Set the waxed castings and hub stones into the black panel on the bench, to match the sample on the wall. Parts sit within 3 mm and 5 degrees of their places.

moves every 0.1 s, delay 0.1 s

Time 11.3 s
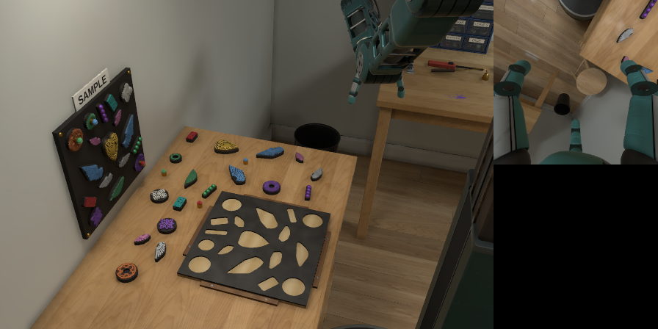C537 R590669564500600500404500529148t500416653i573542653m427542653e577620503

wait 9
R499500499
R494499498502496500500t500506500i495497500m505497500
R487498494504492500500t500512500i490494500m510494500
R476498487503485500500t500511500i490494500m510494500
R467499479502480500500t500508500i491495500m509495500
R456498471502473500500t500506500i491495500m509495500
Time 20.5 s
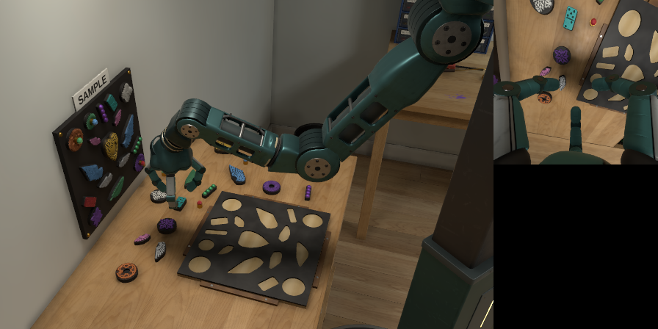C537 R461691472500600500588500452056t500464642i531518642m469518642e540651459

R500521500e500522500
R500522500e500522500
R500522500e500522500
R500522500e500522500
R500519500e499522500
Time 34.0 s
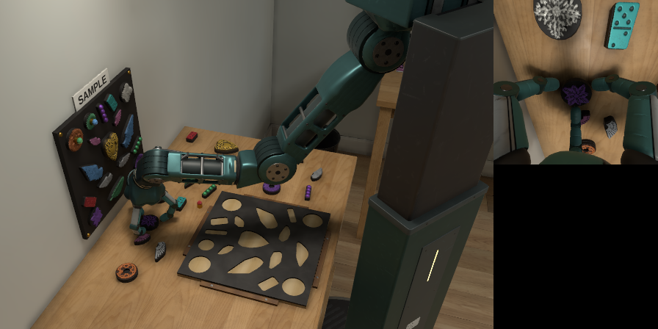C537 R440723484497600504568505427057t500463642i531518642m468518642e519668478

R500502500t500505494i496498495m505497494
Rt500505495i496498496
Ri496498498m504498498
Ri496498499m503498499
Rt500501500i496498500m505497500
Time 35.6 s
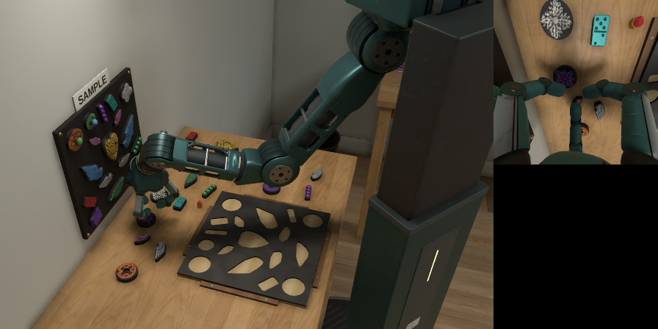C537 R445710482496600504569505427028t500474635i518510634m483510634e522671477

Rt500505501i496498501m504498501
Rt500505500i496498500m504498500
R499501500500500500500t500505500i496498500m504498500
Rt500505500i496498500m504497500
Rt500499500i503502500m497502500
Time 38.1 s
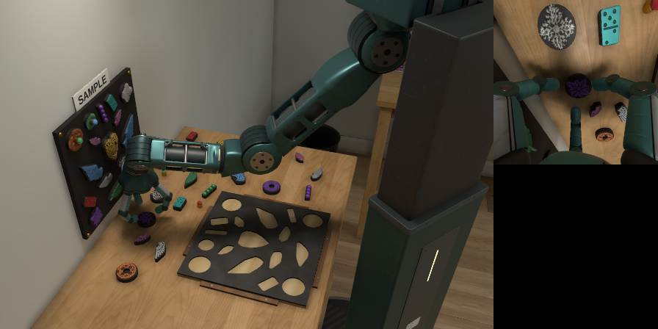C537 R437717487501600500550500413056t500463642i532518642m469518642e511662479

hold
hold
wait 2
R502508498503499502500
R503515496505499503500
R503516496504499503500
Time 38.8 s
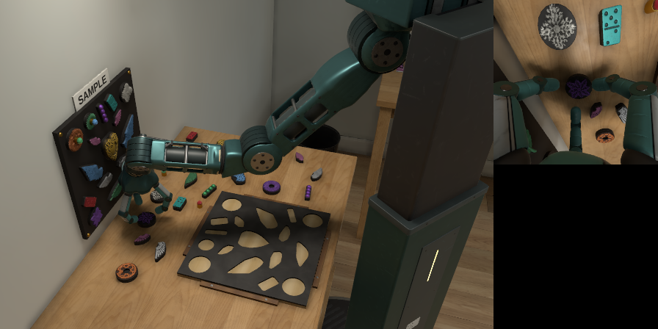C537 R437718487500600501550501414057t500463642i532518642m469518642e511662478

R501510499
R500505500
hold
hold
hold
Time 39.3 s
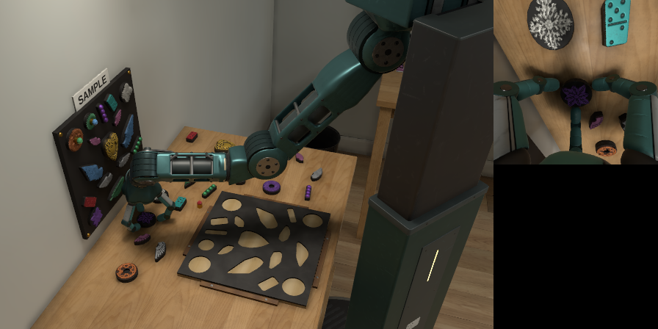C537 R437723486497600505551506414057t500463642i532518642m469518642e514664477

R500501500t500505495i495497495m504497495
R500502500
R500502500t500504496m504498496
Ri497498499m504498499
Ri501501500m499500500
Rt500498503i499499499m501499499
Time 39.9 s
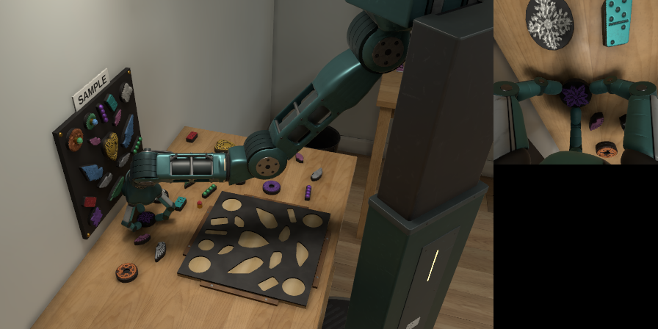C537 R437724486497600505551506414047t500468637i527516637m473516637e513664477

Rt500501503i495497498m504497498
Rt500504501i492495496m508495496
Rt500505499
R500499501t500506496i491495496m509495496
R500493501t500504495i494496497m506497497
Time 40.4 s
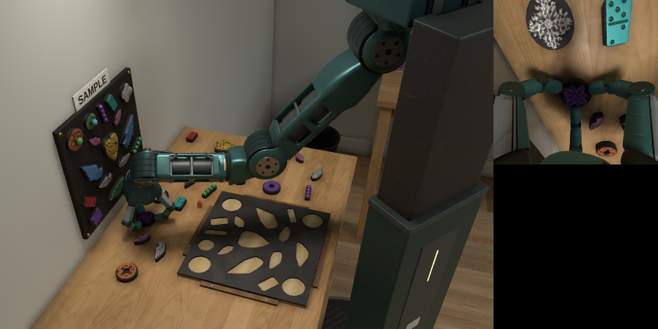C537 R437724486497600505551506414045t500468639i526515636m474515636e513664477

R501484500t500503496i496497498m504498498
R505472498i495497498m505497498
R513466495500499499500
R532471488500496499500t500504498i494496497m506496497
R550482482500494499500
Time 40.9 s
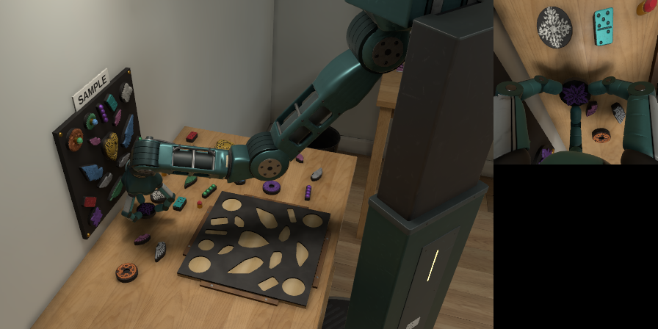C537 R439714486497600505551506414044t500468637i526515636m475515636e515666477

R561493479499493499500t500505498i492495496m508495496
R564497477499492498500
R564500477498492498500
R564501477498492498500
R564502477498493497500
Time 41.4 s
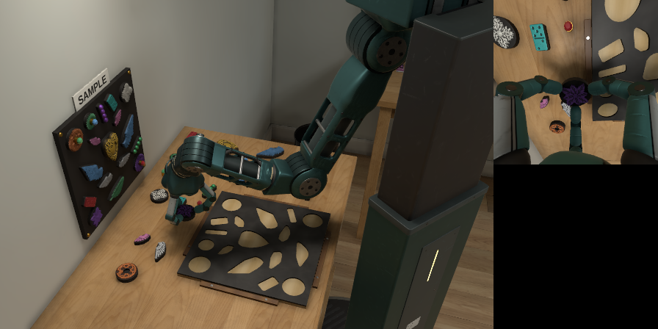C537 R468708475497600503561504421044t500468637i526515636m475515636e539679476

R563501478499493497500
R559501479499493498500
R553500481499493499500
R543501485499495498500
R532501489499496498500
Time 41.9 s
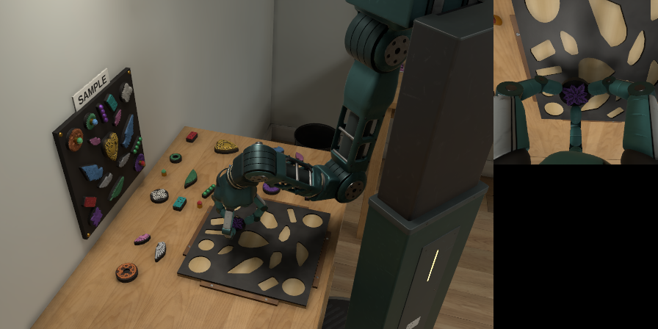C537 R499709465499600501571502430044t500468637i526515636m475515636e562684481

R521501492
R513500495
R506500497500499500500
hold
R500500500500500499500
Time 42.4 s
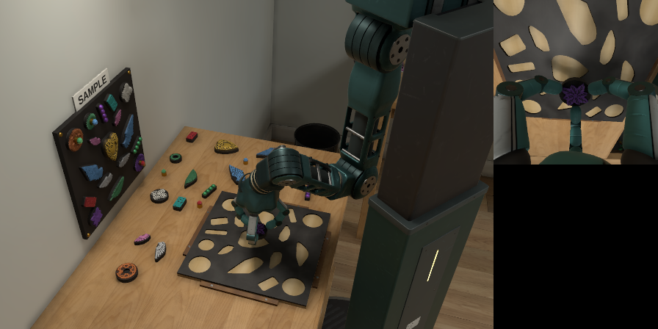C537 R510709461500600500574500432044t500468637i526515636m475515636e568685484

hold
hold
B499500500
B491500500
B477500500
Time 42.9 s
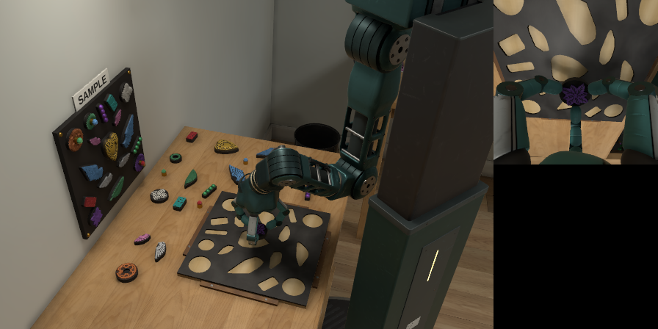C537 R510709461501600500574500432044t500468637i526515636m475515636e568685484

R501500499500500501500 B461500500
Rt500505499i492494495 B449500500
B443500500
B444500501
B451500501
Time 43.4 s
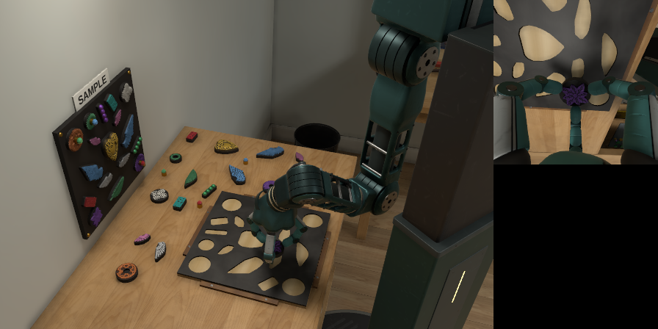C537 R521709445500600500574500432044t500469638i526515636m475515636e579685467

B463500500
B480500500
hold
hold
hold
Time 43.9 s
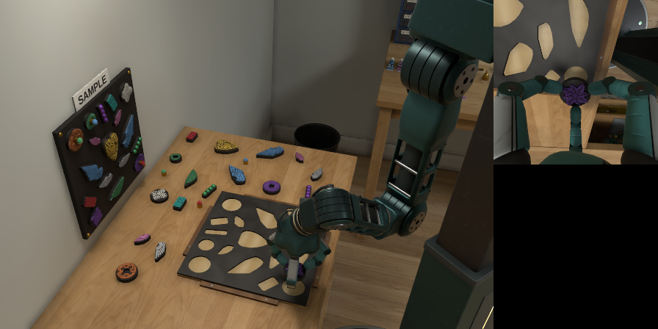C537 R530709431499600501574501433044t500469638i526515636m475515636e588685454

hold
Ri492494495m508494495
Ri492494495m508494495
Ri492494495m508494495
Ri492494495m508494495
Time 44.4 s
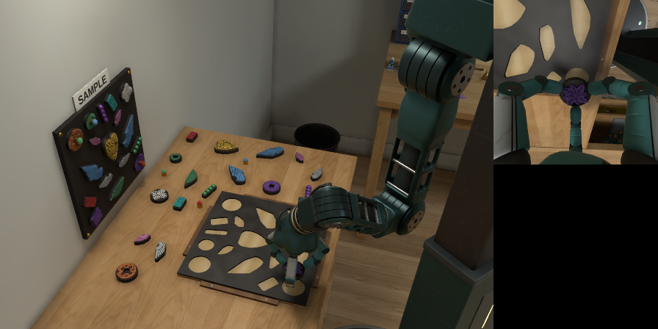C537 R529709431500600500574500433044t500469638i526515636m475515636e587685454

Ri492494495m508494495
Ri492494495m508494495
Ri492494495m508494495
R500501499501500503500i492494495m508494495
R499504499503500505500i492494495m508494495
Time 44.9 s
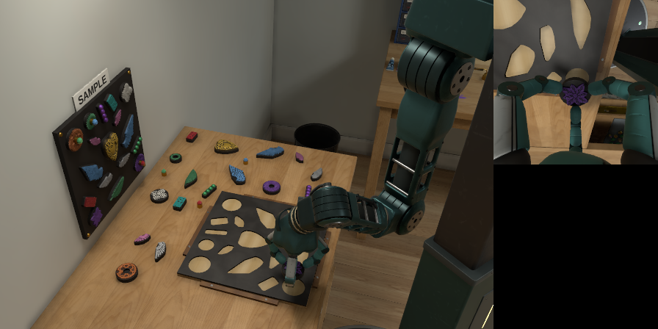C537 R529709432500600500574500433044t500469638i526515636m475515636e587685454

R500514500503500503500i492494495m508494495
R501521501502500500500i492494495m508494495
R501519501i492494495m508494495
R501512501i492494495m508494495
R500506500i492494495m508494495
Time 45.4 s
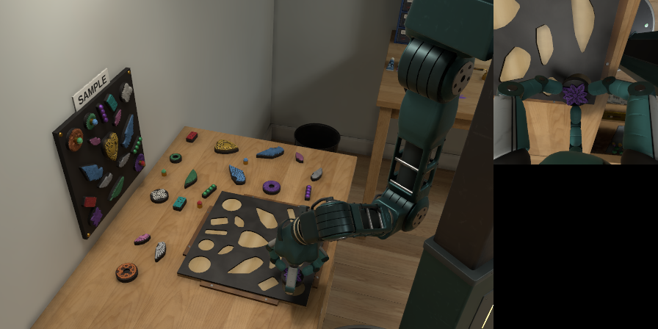C537 R529716432496600504574505433044t500469638i526515636m475515636e591685457

Ri492494495m508494495
Ri492494495m508494495
Ri492494495m508494495
Ri492493495m508494495
Ri492493495m508494495
Ri492493495m508494495
Ri492493495m508494495
Ri492493495m508494495
Ri492493495m508494495
R501500500i492493495m508494495
R502503498500499499500i492493495m508494495
R503507496499499499500i492493495m508494495
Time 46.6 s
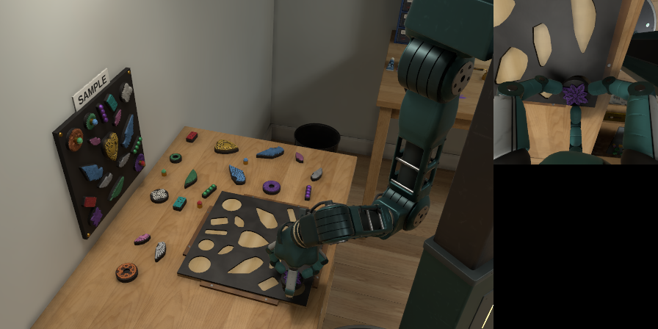C537 R529717432496600504574505433044t500469638i526515636m475515636e591684458

R502508497i493493495m507494495
R501507499i493493495m507494495
R500506500i493493495m507494495
R500504500i493493495m507494495
R500502501i493493495m507494495
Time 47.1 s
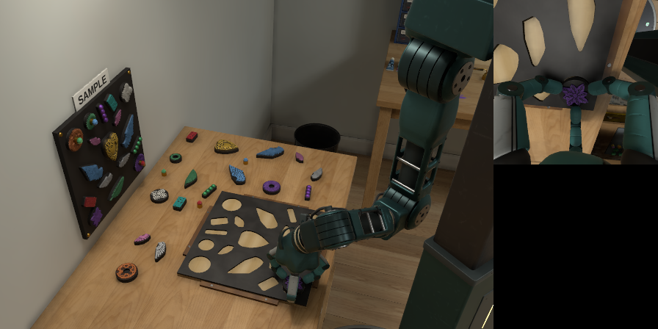C537 R530721431497600503574504433044t500469638i526515636m475515636e592684458

Ri493493495m507494495
Ri493493495m507494496
Ri493493495m507494496
Rt500503499i495495497m505496497
Rt500501499i498499499m502499499
R500499499t500499501i501500500m499500500
R500498499i501501500m499501500
R500496500t500498504i502501501m498501501
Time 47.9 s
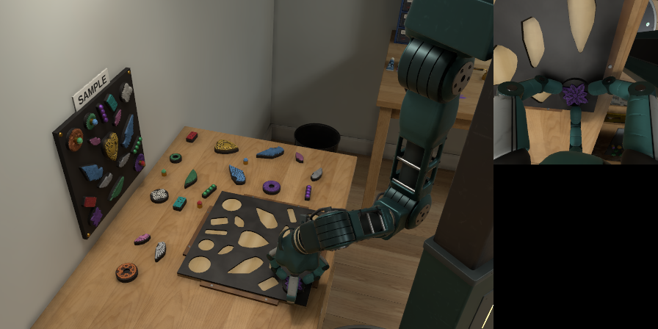C537 R530721431497600503574504433044t500468638i526515636m475515636e592684458

R500492501t500497503i504502504m496502504
R500488500t500498501i504502504m496502504
R500484500m497502503
R500485500
R500490500
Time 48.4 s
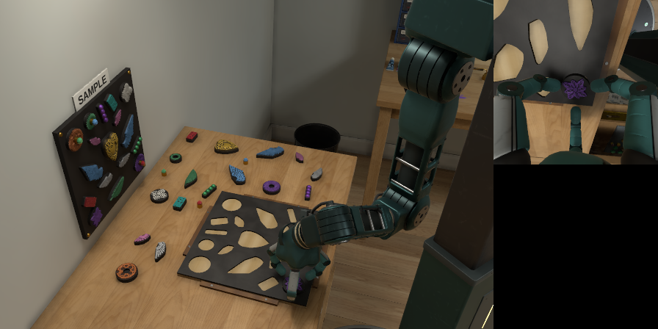C537 R530716431497600503574504433053t500465641i530517640m470517640e591684457

hold
hold
R500500501i500500499m500500499
R502500507500501500500t500505496i496498496m504498496
R504500515500503500500
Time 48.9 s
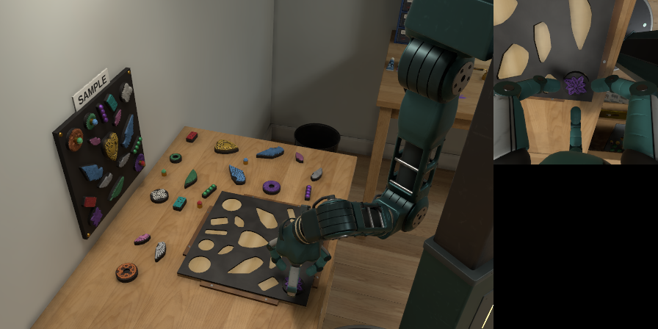C537 R530714431497600503574504433053t500466640i530517640m470517639e590685457

R506500526500505500500i496498498m504498498
R508500537500506500500i497498499m504498499
R511500548499508500500i496498500m504498500
R513500556499510500500t500501500
R514500560500512500500t500502500
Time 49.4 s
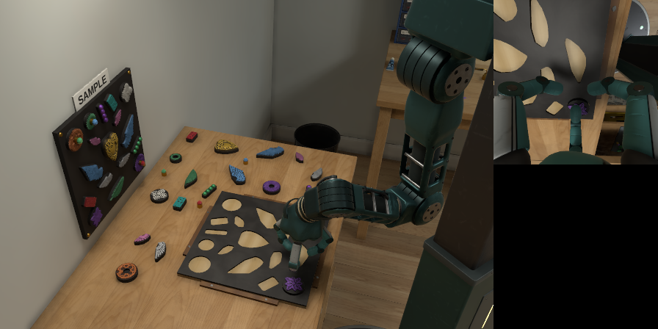C537 R534714449498600501567503426040t500470637i524514636m476514636e599684461

R514500560501512500500t500503499i499499499m501499499
R514500561500511500500t500504499i496498498m504498498
R513500561500511500500t500501500i499499500m501500500
R513499562501511500500t500501500i497498499m503498499
R513500561501511499500t500500501i502501501m498501501
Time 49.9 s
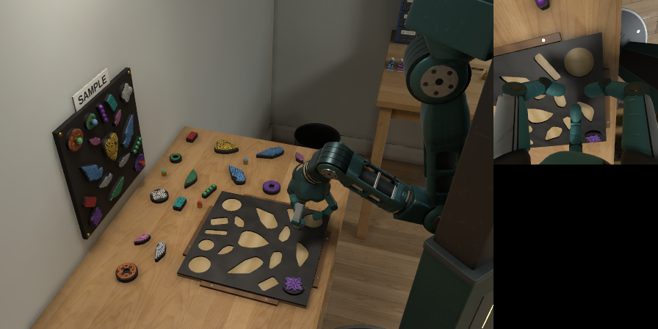C537 R541714480498600500550501414034t500474636i521512636m479512636e610682451

R513500562501511499500
R513500562501511499500
R513499562501511500500
R513500561500511500500
R513500558501511499500
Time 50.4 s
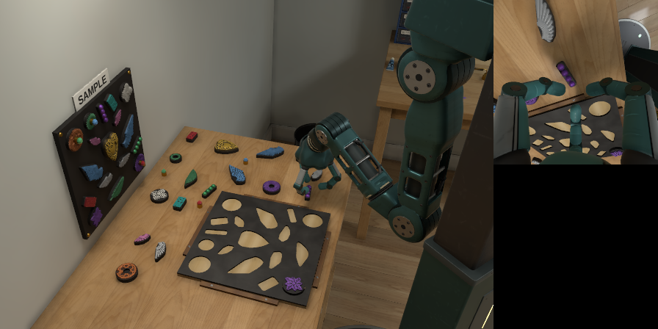C537 R547714511499600500533500405036t500474637i523513636m477513636e595684448

R511501551501510499500
R508505539501507499500
R506509528501505500500
R503511515
R501509505
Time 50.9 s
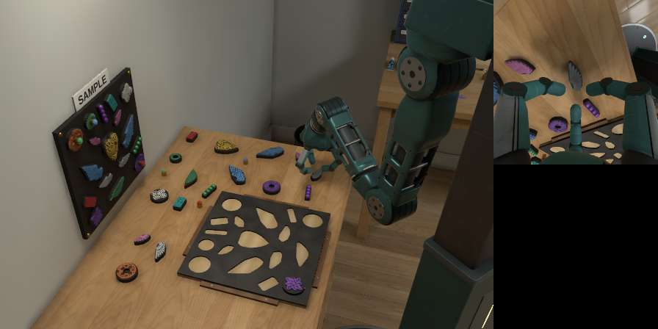C537 R552717532499600500519500402036t500474637i523513636m477513636e585684461

hold
R500502499
hold
hold
hold
hold
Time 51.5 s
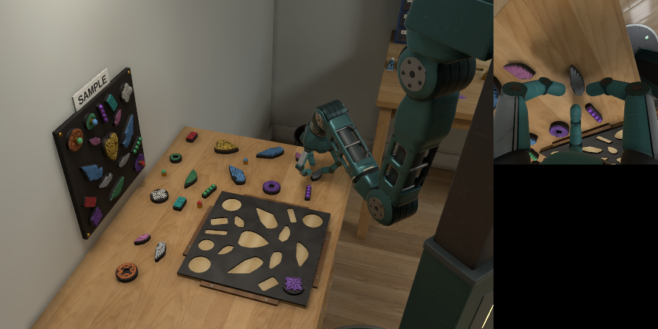C537 R552719532499600500519500402036t500474637i523513636m477513636e585684460

hold
R500507500500501499500
R501513499
R501513499
R500509499
R500504500
hold
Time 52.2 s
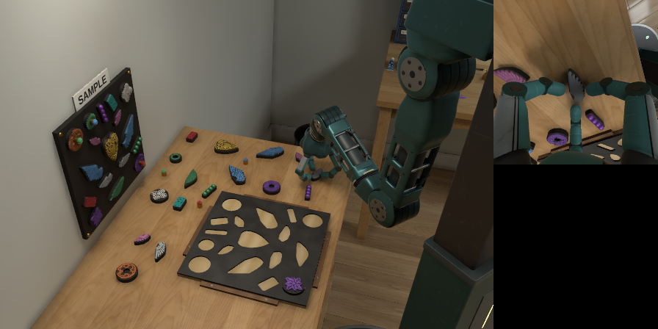C537 R552723532500600500518500402036t500474637i523513636m477513636e586684459

hold
R500501500t500506500i496498500m504498500
R500502500
Ri496498500m504498500
Rt500503500i496498500m504498500
Rt500498500i500500501m504498500
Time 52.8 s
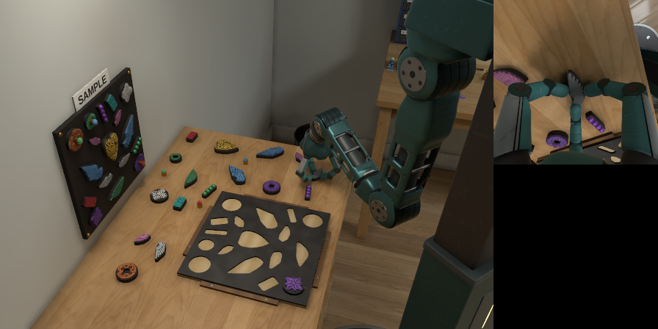C537 R552724532500600500519500402027t500479637i520511636m481511636e586684459

Rt500499499i498499499m501499499
Rt500502497i495497496m504498497
Rt500504498i494496496m504497497
Rt500503498i495497497m503498498
R500499500t500504498i494497497m504498497
R500493500
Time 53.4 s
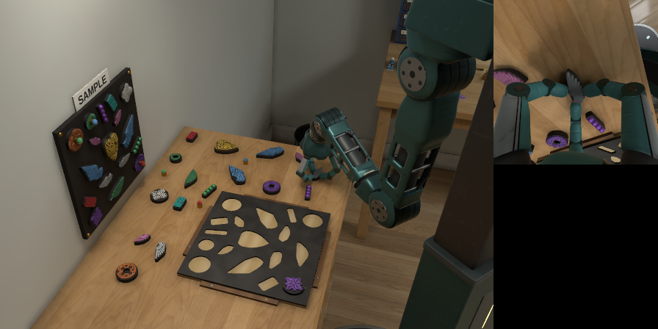C537 R552724532500600500518500402026t500478636i519511637m483510636e586684459

R499485499
R496477494500499501500i494496496
R493474485500498500500
R486480469500496500500
R480489454499494500500t500505497i493496495m505497497
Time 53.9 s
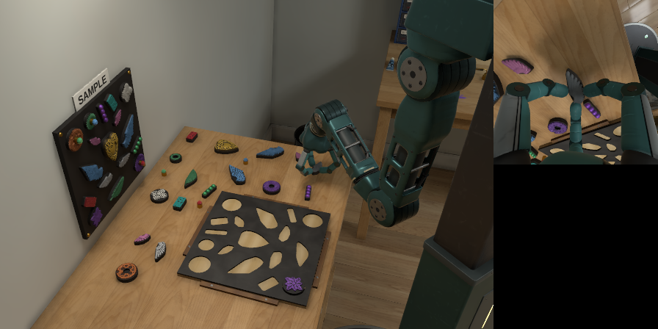C537 R551716529500600501520501402026t500478636i519511637m483510635e585684459

R477496446499492500500i492495495
R476499445499492500500m506497497
R476501446499492500500
R476501446499492500500t500506497
R475500446499492500500
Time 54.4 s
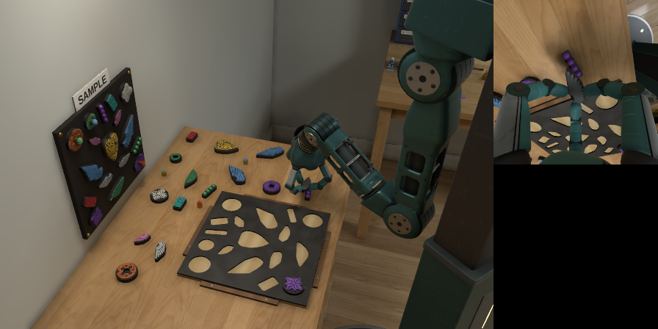C537 R540713503500600501532501405025t500478636i519511637m484510635e593684451

R476500446499493500500
R477501449499493500500
R479503455499493500500
R484507465499495501500
R489510476499497501500
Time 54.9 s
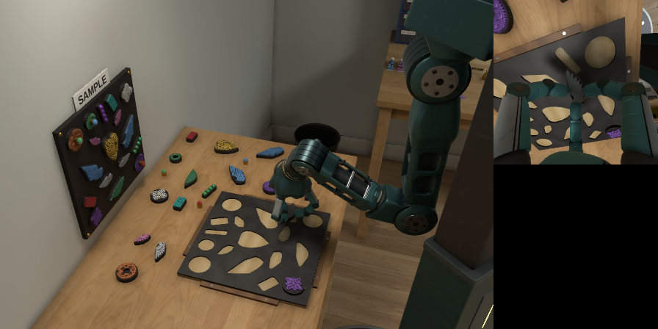C537 R528713477500600501544501410025t500479637i519511637m484509635e595684454

R494510487499498500500
R497509495
hold
hold
Rt500506496i491494494m504498498
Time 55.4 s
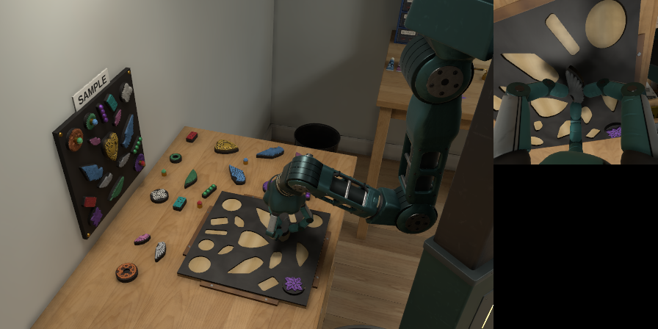C537 R525717470500600500547500412025t500479637i519511637m484509635e595684455

hold
hold
hold
hold
R500504499502503499500
R500508498504506499500
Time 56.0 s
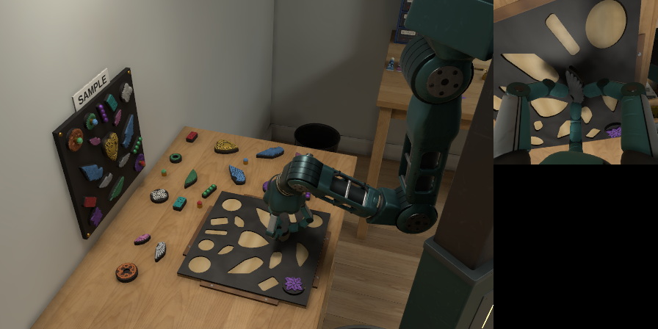C537 R525717470500600500547500412025t500479637i519511637m484509635e595684455

R499509498504505499500
R499507499
R500506500
R501505500
hold
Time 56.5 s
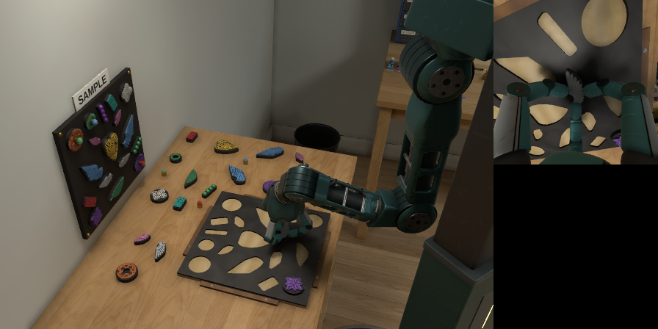C537 R525721470502600505542503409025t500479637i519511637m484509635e595684455

R500501500
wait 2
Rt500505497i494495496m503499499
R500501500t500502499i498498499m501500500
R500500500t500499500i501500500m499500500
R500498500t500498500i501501500m499501500
